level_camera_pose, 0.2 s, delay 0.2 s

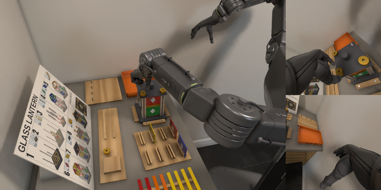R 283 445 961, 0 100 0, -85 0 53, 81, tips 13 -10 103, 18 89 104, 3 90 105, -11 90 102, -24 88 86. L -1 509 662, 0 100 0, 43 0 -90, 21, tips 13 -16 104, 13 -62 105, 5 -37 62, -8 -33 55, -18 -33 50. Base. Camera 695, -1 64 77, 100 1 0
R571611490500600500415500553081t500500500i500500500m500500500r500500500l500500500 L500627415500600500543500410021t500500500i500500500m500500500r500500500l500500500 B500500500

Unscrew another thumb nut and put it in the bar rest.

L500628416500600500543500410021r500499499
